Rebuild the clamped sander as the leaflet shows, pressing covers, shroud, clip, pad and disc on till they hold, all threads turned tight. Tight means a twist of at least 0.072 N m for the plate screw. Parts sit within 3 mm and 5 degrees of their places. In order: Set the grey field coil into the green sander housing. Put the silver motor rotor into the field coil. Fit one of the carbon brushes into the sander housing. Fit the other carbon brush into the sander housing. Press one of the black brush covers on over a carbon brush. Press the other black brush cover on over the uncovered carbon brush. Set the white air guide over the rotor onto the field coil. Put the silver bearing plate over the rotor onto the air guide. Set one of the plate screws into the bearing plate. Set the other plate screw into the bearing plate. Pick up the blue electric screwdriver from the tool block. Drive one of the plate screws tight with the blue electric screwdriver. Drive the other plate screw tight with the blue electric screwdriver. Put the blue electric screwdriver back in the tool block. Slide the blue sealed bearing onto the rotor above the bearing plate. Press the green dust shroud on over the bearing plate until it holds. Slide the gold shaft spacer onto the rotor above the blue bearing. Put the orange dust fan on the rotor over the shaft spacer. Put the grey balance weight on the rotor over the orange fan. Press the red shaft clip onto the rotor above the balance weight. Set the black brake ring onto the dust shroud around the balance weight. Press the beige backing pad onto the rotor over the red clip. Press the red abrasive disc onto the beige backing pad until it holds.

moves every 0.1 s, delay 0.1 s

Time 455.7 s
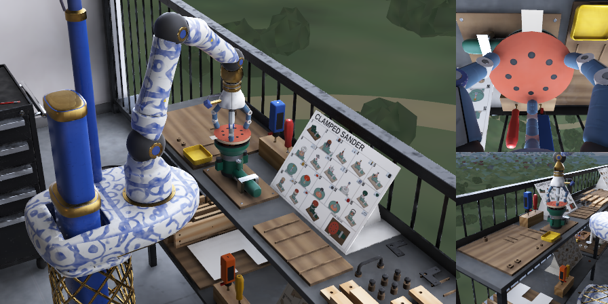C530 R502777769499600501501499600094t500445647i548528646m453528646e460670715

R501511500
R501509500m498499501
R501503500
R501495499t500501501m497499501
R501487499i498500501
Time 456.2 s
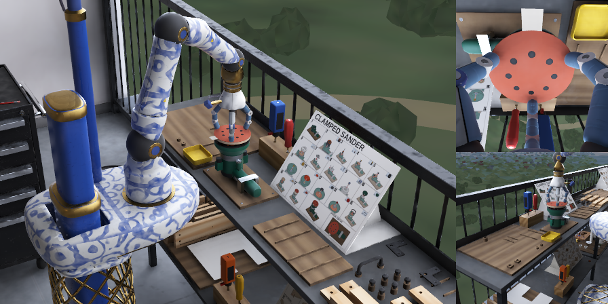C530 R502777769499600501501499600095t500444646i549528646m454528647e461670715

R500481500m499500500
R500486500i499500500m501501500
R500495500i501500500
Ri501500500
hold
R500498500t500496500i503502500m497502500
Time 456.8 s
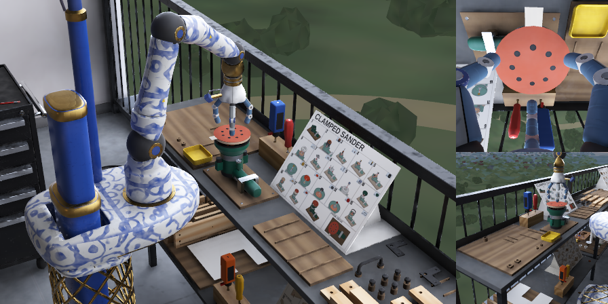C530 R502772769499600501501499600094t500445647i547527647m452528647e459669713

R500490500t500491500i508505500m492504500
R498481499t500486500i512507500m488507500
R492474496t500483499i515509499m485508499
R485472492t500482499i516509499m484509499
R478472488t500489500
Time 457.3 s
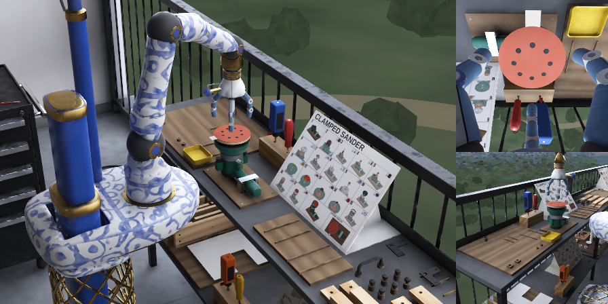C530 R501765768499600501501499600121t500431647i559534647m441534647e455668710

R474475486t500493500i507504500
R477481487m498501500
R483487490499500500500
R492493495
hold
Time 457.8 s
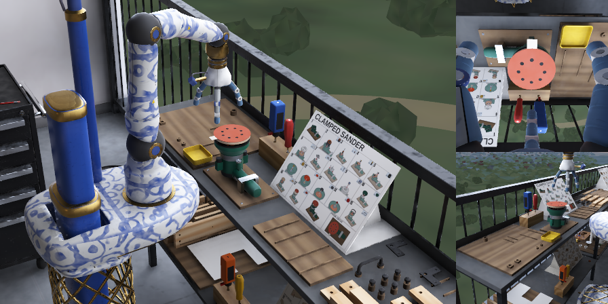C530 R490753762500600501501499600142t500418647i572541646m429541646e442666701

R500500500
hold
hold
hold
hold
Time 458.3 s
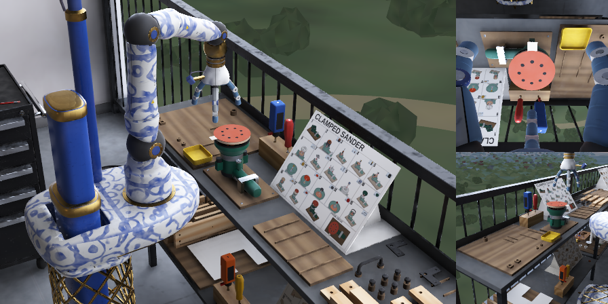C530 R489753762500600501501499600142t500418647i571541647m429541646e442666700

hold
hold
hold
hold
hold
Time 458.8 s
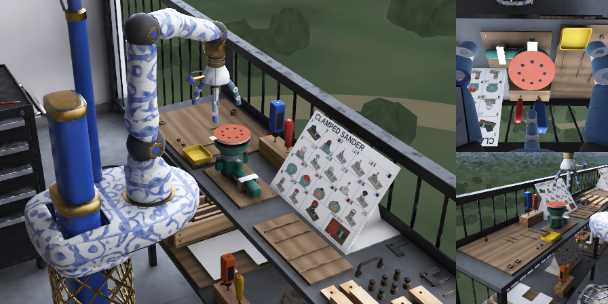C530 R489753762500600501501499600142t500418647i571541647m429541646e442666700

done
